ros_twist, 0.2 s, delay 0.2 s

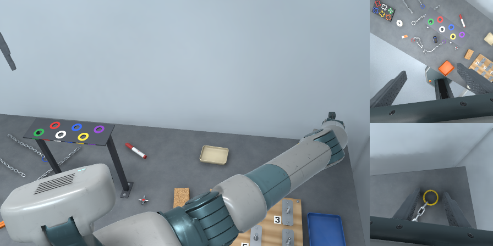R 343 -985 17, 22 -32 -92, -82 -58 0, 58. L 594 76 743, 0 0 -100, 0 -100 0, 128. Base. Camera -248 -68 1199, 65 -29 -70, -48 -87 -8

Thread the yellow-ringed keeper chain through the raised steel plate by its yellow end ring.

right_twist: {linear: {x: -0.003, y: 0.002, z: 0.003}, angular: {x: 0.00, y: 0.00, z: 0.00}}
right_gripper: {position: 0.000}
left_twist: {linear: {x: 0.000, y: 0.000, z: 0.000}, angular: {x: 0.00, y: 0.00, z: 0.00}}
left_gripper: {position: 0.128}
cmd_vel: {linear: {x: 0.000, y: 0.000}, angular: {z: 0.00}}
